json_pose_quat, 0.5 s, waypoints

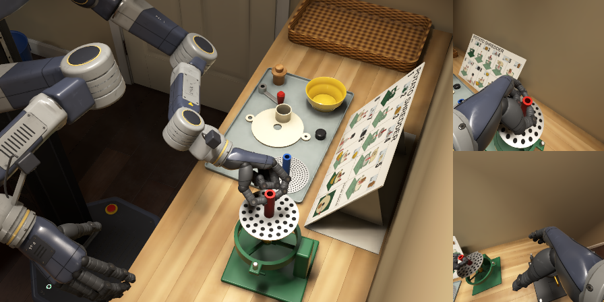R 525 -319 1220, 31 60 -74, 88 -47 -1, 96, tips 15 -12 123, 21 106 124, 4 106 125, -13 107 122, -28 104 102. L 672 -13 1065, 63 -43 -64, -59 -81 -4, 7, tips 18 -31 107, 18 -61 108, 6 -45 63, -10 -43 56, -22 -42 51. Base. Camera 917 -597 1997, -33 55 -77, 87 48 -3
{"right": {"position": [0.525, -0.319, 1.220], "rotation": [0.188, -0.800, -0.480, -0.307], "gripper": 0.096, "thumb": [0.015, -0.012, 0.123], "index": [0.021, 0.106, 0.124], "middle": [0.004, 0.106, 0.125], "ring": [-0.013, 0.107, 0.122], "little": [-0.028, 0.104, 0.102]}, "left": {"position": [0.672, -0.013, 1.065], "rotation": [0.114, 0.859, -0.290, 0.406], "gripper": 0.007, "thumb": [0.018, -0.031, 0.107], "index": [0.018, -0.061, 0.108], "middle": [0.006, -0.045, 0.063], "ring": [-0.010, -0.043, 0.056], "little": [-0.022, -0.042, 0.051]}, "base": [0.000, 0.000, 0.000]}

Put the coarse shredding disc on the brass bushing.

{"right": {"position": [0.524, -0.319, 1.220], "rotation": [0.187, -0.800, -0.480, -0.307]}, "left": {"position": [0.673, -0.012, 1.001], "rotation": [0.114, 0.859, -0.289, 0.406], "gripper": 0.000, "thumb": [0.018, -0.036, 0.105], "index": [0.020, -0.052, 0.103], "ring": [-0.011, -0.043, 0.056], "little": [-0.021, -0.041, 0.052]}}
